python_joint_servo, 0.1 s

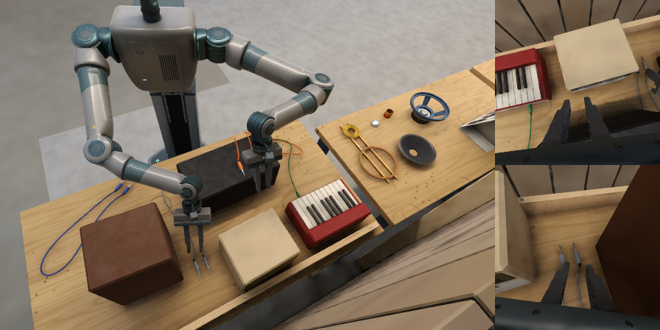R joints 69 -4 -84 67 -146 77 74, 768 126 70, 58 0 -82, 0 -100 0, 34. L joints 82 62 -73 116 -108 93 69, 610 385 253, 33 10 -94, 30 -95 0, 28. Torso joints 803. Base. Camera 1093 215 1168, -53 11 -84, 9 99 8
right.servo_j([1.199, -0.064, -1.461, 1.161, -2.554, 1.343, 1.293])
right.gripper.move(0.034)
left.servo_j([1.439, 1.083, -1.281, 2.027, -1.886, 1.630, 1.199])
left.gripper.move(0.028)
torso.move(0.803)
base.move(0.000, 0.000, 0.000)

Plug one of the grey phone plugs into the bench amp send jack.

right.servo_j([1.198, -0.077, -1.460, 1.111, -2.551, 1.311, 1.271])
